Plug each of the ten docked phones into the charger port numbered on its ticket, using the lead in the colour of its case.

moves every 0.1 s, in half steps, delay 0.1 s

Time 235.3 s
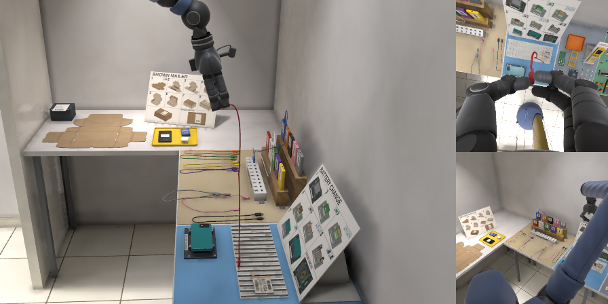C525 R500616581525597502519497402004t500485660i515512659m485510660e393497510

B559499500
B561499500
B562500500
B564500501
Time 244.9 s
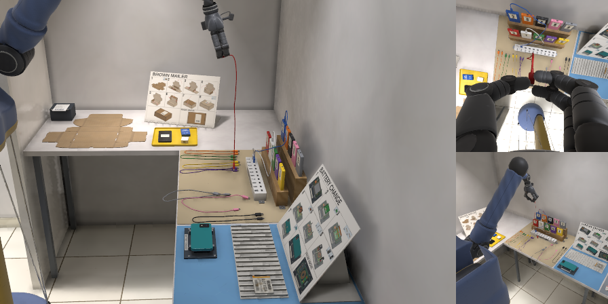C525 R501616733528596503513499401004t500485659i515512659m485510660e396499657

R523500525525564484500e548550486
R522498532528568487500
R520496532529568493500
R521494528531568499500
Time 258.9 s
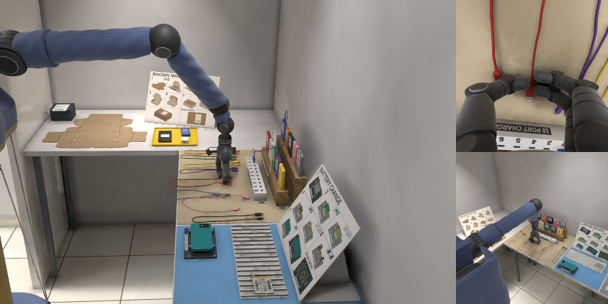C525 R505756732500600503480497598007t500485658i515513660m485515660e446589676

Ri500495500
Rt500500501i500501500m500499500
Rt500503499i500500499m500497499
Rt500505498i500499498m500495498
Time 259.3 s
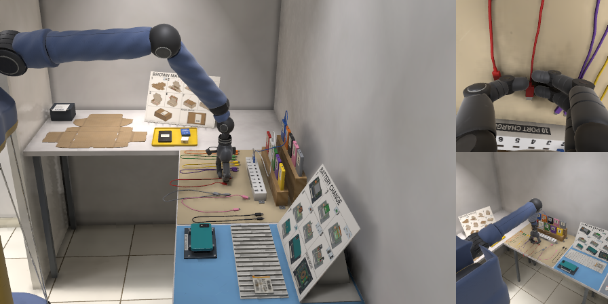C525 R505756732500600503480497598006t500483658i515509660m485515660e446589676

Rt500505498i500497498
Ri500497499
Rt500501500i500499500m500498499
Ri500500501
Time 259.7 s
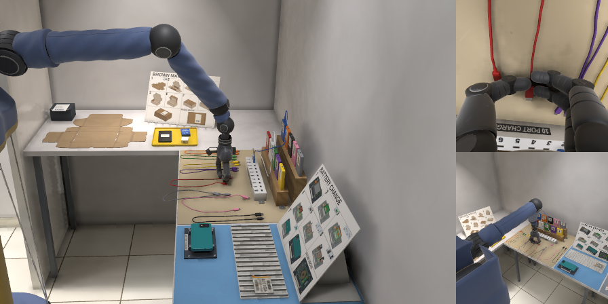C525 R505756732500600503480497598001t500486657i515507658m485513659e446589676

hold
R498498499t500501500
hold
Rm500497499
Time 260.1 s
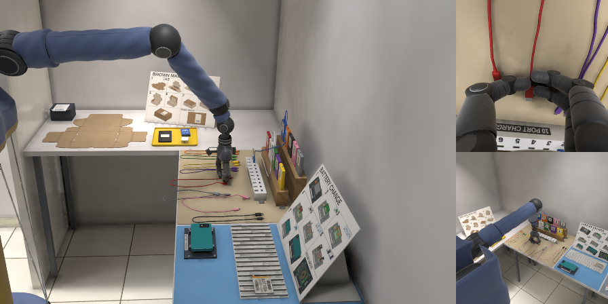C525 R505756732500600503480497598002t500486657i515507659m485513659e446589676

hold
R498500499
hold
hold
R498498499
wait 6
R498488499
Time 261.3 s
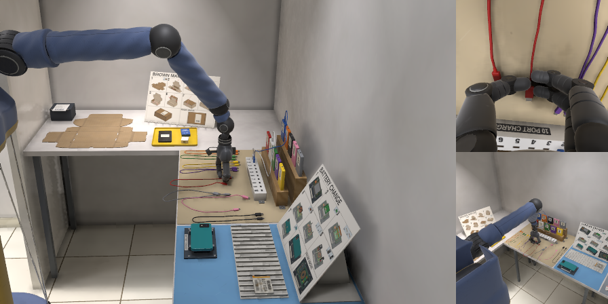C525 R505756732500600503480497598002t500486657i515507659m485513659e446589676

R498476499
R497464497t500502500i500499500
R497456497500494498500t500503499m500497500
R498460499501472494500i500498499m500497499
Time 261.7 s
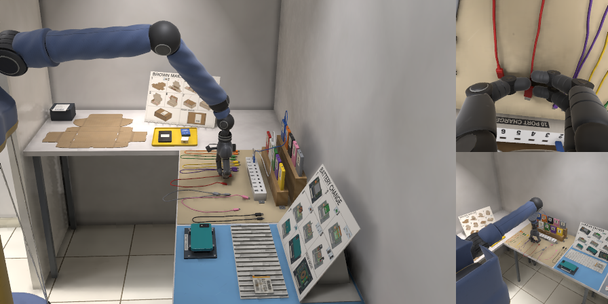C525 R505751732500600503479497598001t500486658i515507659m485512659e446586674

R498468499500446490500t500504498i500497499m500496499
R496474499497434486500t500505498
R498476499496434484500t500505497i500497499m500495498
R500476500496434484500t500506497i500497499m500494498
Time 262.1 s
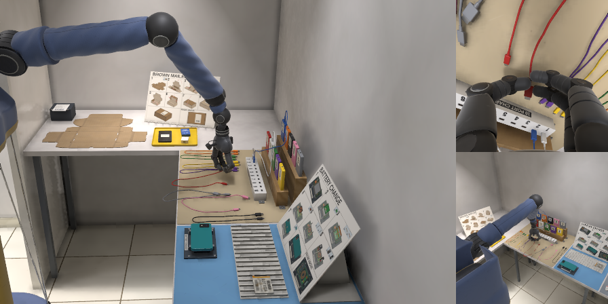C525 R505745732507600503443502582000t500487658i515506659m485512660e445578673

R498478500494434483500m500493497
R498478500491434482500t500507496i500497498
R500480502491436480500i500496498
R503480503489436478500m500492497
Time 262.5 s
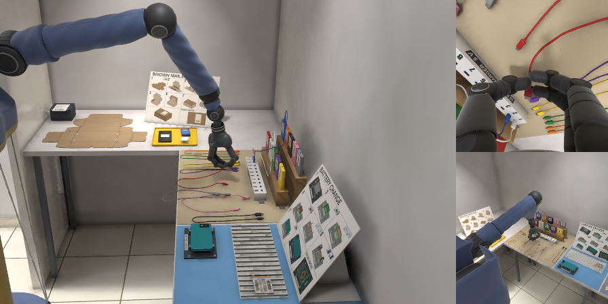C525 R505741733518598504411515544000t500487658i515505659m485512660e443571674

R503480503486436477500t500507496
R503484503482438478500
R505484503482440476500
R505486505479440472500e501502514
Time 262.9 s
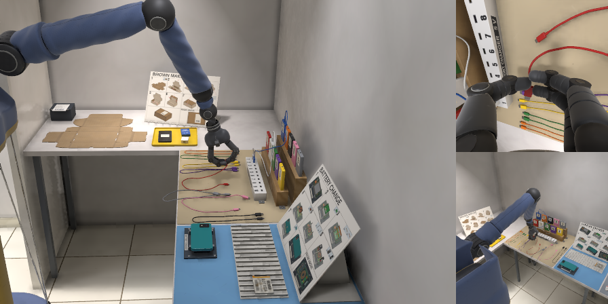C525 R507737734533594505406533496000t500487659i515504659m485512661e442565677

R507486504476442471500
R508490506474444469500
R508490508472446468500
R508492508469448466500
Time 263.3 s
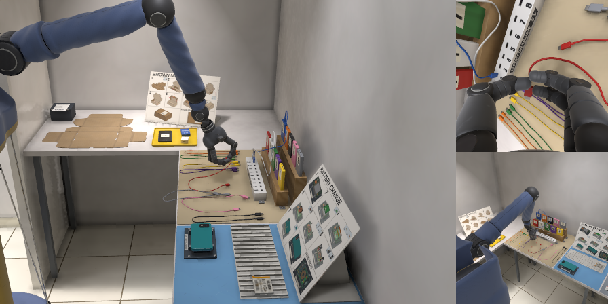C525 R510735736550586507427546450000t500487659i515504659m485512661e441563680

R508490508467452465500
R508490506464456461500
R508488506463458458500
R508488508462462456500
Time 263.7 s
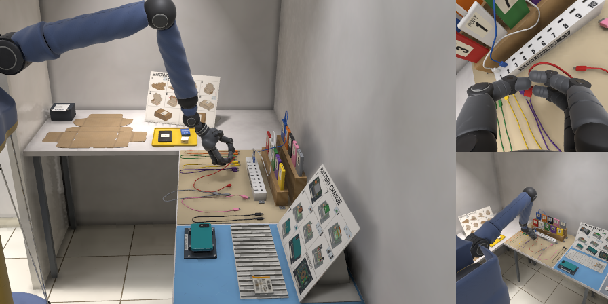C525 R513733738569572508464544418000t500487659i515504658m485512661e442566686

R508488506460468454500
R508486508458472453500
R508484508457476451500
R511482510458482446500
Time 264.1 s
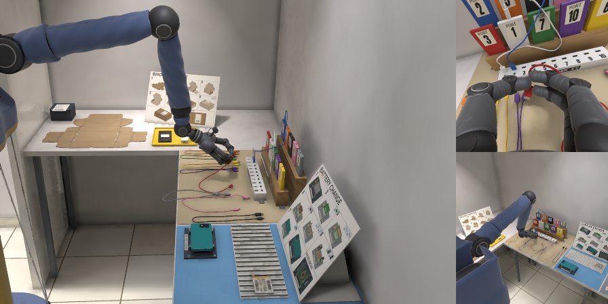C525 R516730740588547509498522402000t500487659i515504658m485512661e444575690

R511480510462486445500
R511476510470492452500
R511472512476496461500
R513466513482498467500
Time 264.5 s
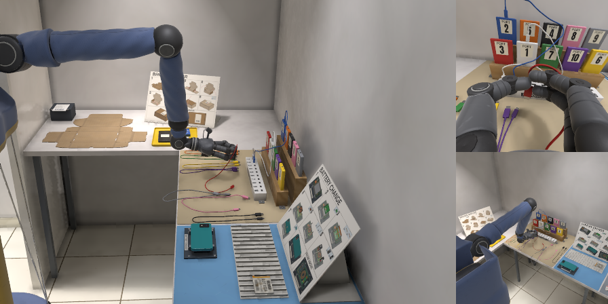C525 R519725743598516509510494401000t500487659i515504658m485511661e447592691

R518450516491500480500
R521438520
R513452513
hold
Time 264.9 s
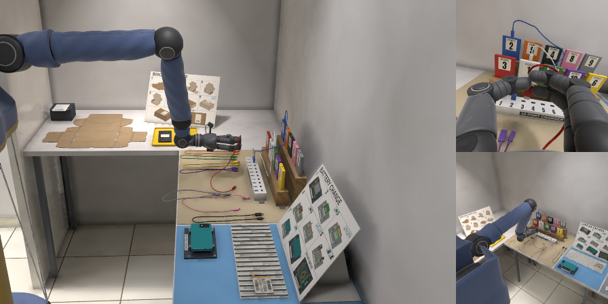C525 R524715747599505509510486401000t500487659i515503658m485511661e447594691

hold
R497498497500500498500
hold
R495494497500500500500
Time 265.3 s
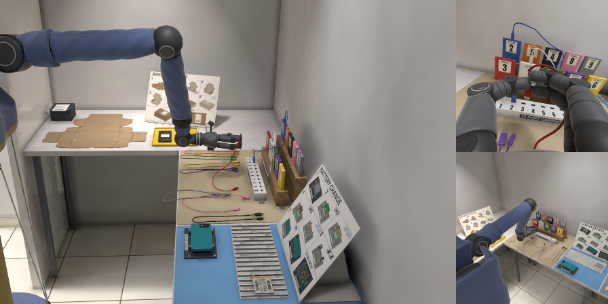C525 R524715747599504509510486402000t500487659i515503658m485511661e447593692

hold
hold
hold
hold
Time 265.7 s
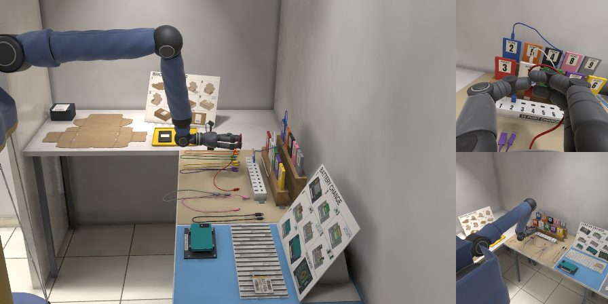C525 R524714747599504509510486402000t500487659i515503658m485511661e447593692

hold
hold
R498498499e500506498
R501500496500500502500e503504495
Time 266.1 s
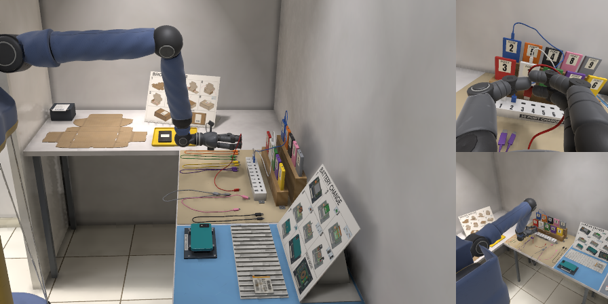C525 R524715747599504509510486402000t500487659i515503658m485511661e447593692

R505502495e500504500
R507506494e499508504
R509510494500498502500e501510504
R511508495e500510500
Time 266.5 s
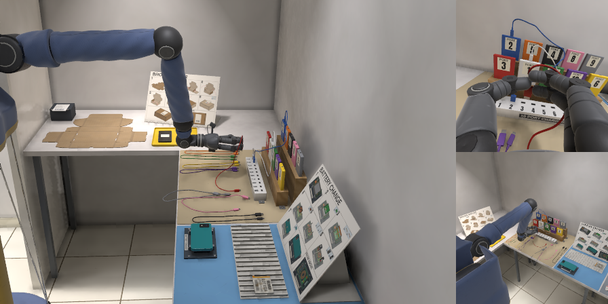C525 R526717747599505509510486401000t500487659i515503658m485511661e447593690

R511506495500498502500e501512496
R512504497500496502500e501512498
R514502497500494502500e501508498
R516498496500494502500e501510496
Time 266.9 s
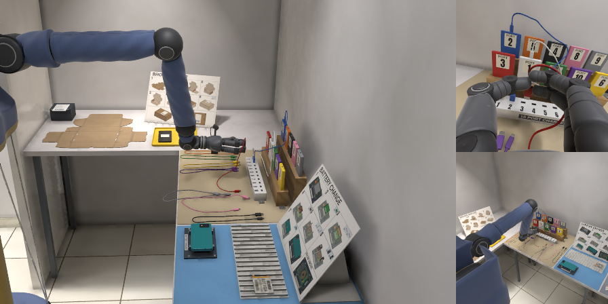C525 R529720747599507511512486402000t500487659i515503658m485511661e447594689

R515496501500494500500e501514498
R513494501500492498500e501520498
R512490499500492498500e502518491
R510486498501492498500e501518494
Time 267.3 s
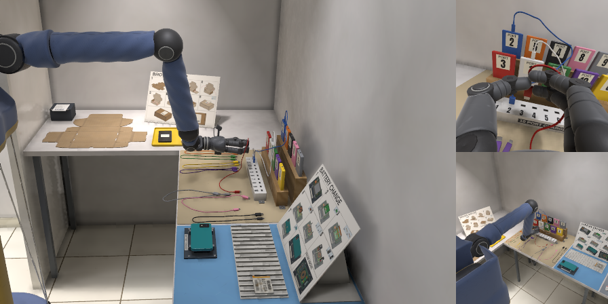C525 R532720747599507514515486402000t500487659i515503658m485511661e447595688

R508486498501494496500e503520495
R506488499499494496500e503520495
R504490499500494498500e499520496
R501490498501496498500
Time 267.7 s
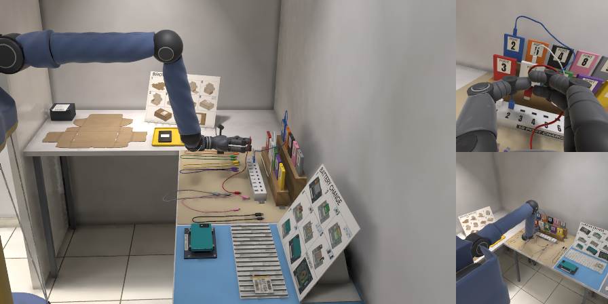C525 R534717748598506519520486403000t500487659i515503658m485511661e447596687

R500492498
hold
hold
hold
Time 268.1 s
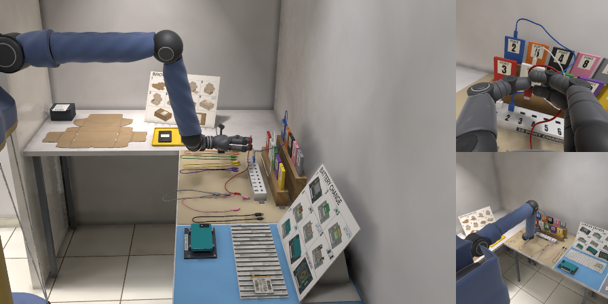C525 R535717748598505520521486403000t500487659i515503658m485511661e447596687

hold
hold
R498500499
R500518500500500498500
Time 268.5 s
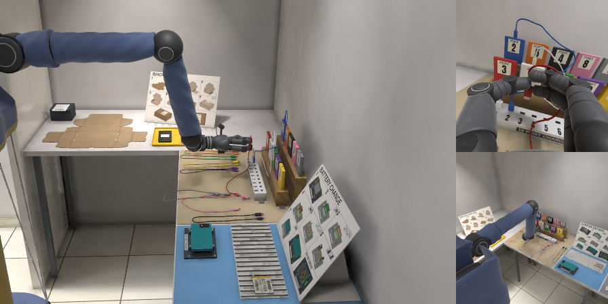C525 R535717748598505520521486403000t500487659i515503658m485511661e447596687

R502536501
R513548501
R521548501500498498500
R520542499
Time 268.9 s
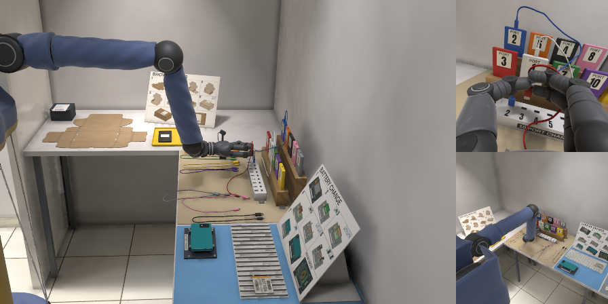C525 R538725749598504520521486403000t500487659i515503658m485511661e448605687

R516532498
R508514500
hold
hold
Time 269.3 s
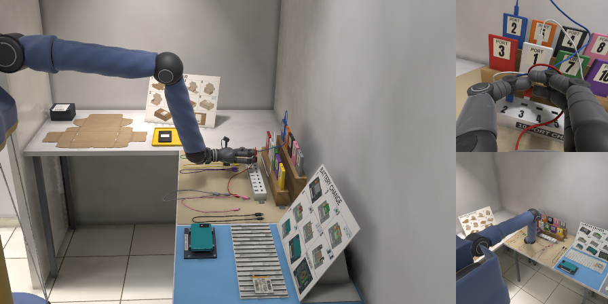C525 R541732749598503521521485403000t500487659i515503658m485511661e447616686

hold
hold
hold
R498500499
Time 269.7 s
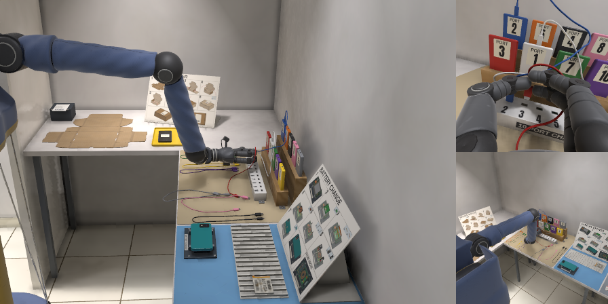C525 R541732749598504521521485403000t500487659i515502658m485511661e447615686

R496504499500502500500
R496506501
R496506501498502499500
R496506501498502499500
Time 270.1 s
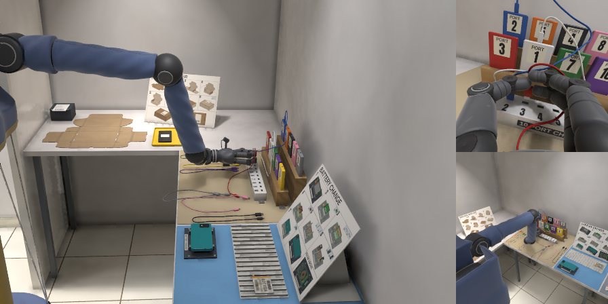C525 R541733749598504520520485403000t500487659i515502658m485511661e447617686

R496506499
R496506499500502500500
R496506499
R498504499
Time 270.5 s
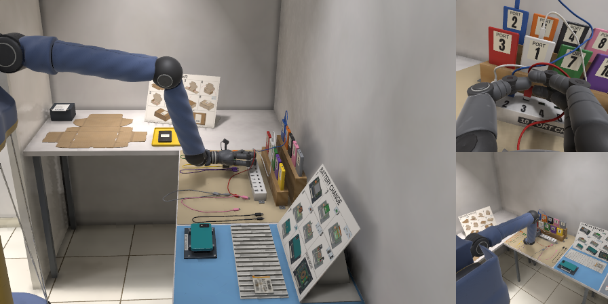C525 R541735749598504519519484403000t500487659i515502658m485511661e447620685

R498504499
R498506499
R496508499
R495510497
